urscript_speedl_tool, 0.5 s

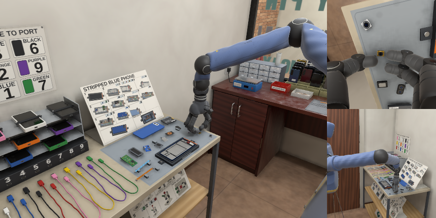R 179 624 1058, 0 100 0, -85 0 -52, 14, tips 0 -19 159, 15 18 160, -15 17 160. Base. Camera 636, 0 42 91, 100 1 0

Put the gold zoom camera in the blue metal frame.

speedl(in_tool([0.000, 0.000, 0.012, 0.00, 0.00, 0.00]), a=5)
rq_move(232)
set_thumb([0.000, 0.000, 0.000])
set_index([0.000, 0.000, 0.000])
set_middle([0.000, 0.000, 0.000])
set_base([0.000, 0.000, 0.000])
